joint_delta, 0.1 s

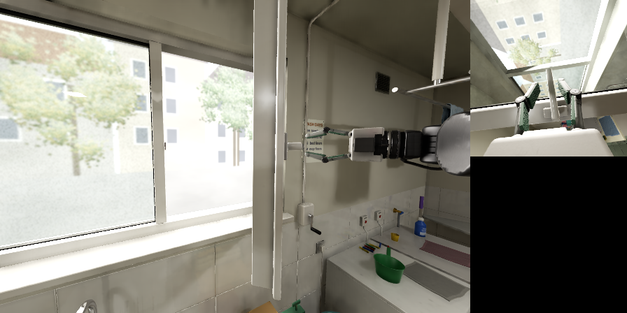R joints 15 -10 86 90 76 0, 569 105 1722, 49 87 0, 0 0 -100, 40. Torso joints 477. Base. Head 13 4. Camera 69 220 1721, 97 22 -7, 22 -98 0

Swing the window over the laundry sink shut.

R458507505500452500498 E501500
